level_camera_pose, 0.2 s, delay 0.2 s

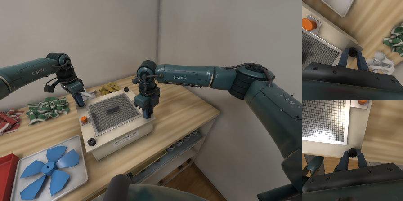R -13 398 375, 0 100 0, 60 0 80, 25. L -356 394 451, 0 100 0, -82 0 57, 25. Base. Camera 531, 0 65 76, 100 0 0
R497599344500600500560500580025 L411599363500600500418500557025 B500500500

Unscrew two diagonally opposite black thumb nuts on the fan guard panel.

R496599344499600500552500586000 L411599362500600500412500547000
